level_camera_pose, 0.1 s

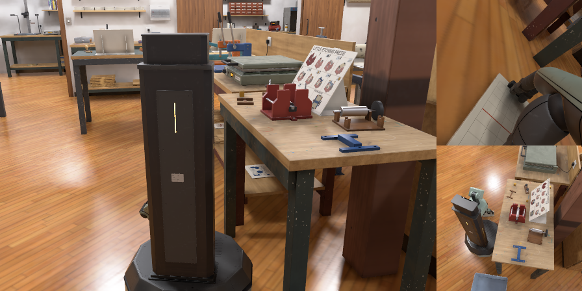R -287 1271 2003, 6 99 -11, 89 -1 46, 115, tips 27 -15 147, 31 133 146, 4 132 150, -13 49 80. Base. Camera 1300, 0 32 95, 100 0 0
R428818751506599489589499546115t500500500i500500500m500500500r500500500 B500500500

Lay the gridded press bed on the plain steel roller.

R428813751506599489589500546115t503475487i500508496m498516494
